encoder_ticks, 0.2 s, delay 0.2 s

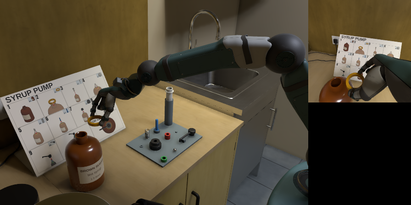R joints -28 26 85 20 49, 659 352 1025, 9 56 -82, 99 -17 0, 31, tips 15 15 124, 15 78 126, 6 45 63. Torso joints 507. Camera -4 781 1500, 61 -64 -48, -72 -69 0
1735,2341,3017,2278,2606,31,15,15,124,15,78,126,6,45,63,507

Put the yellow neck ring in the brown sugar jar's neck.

1686,2404,2912,2320,2608,16,17,29,122,16,64,124,6,45,63,507
